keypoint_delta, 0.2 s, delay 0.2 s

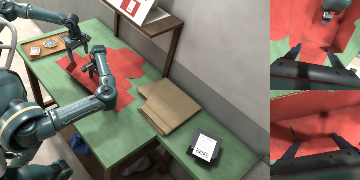R -93 965 952, 1 100 1, -76 0 65, 110. L -210 889 1065, 13 99 -3, -64 6 -76, 90. Base. Camera 1780, 8 72 68, 99 -11 0

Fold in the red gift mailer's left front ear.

R500511500498500499497499498 L479494514500496487485507500 B500500500
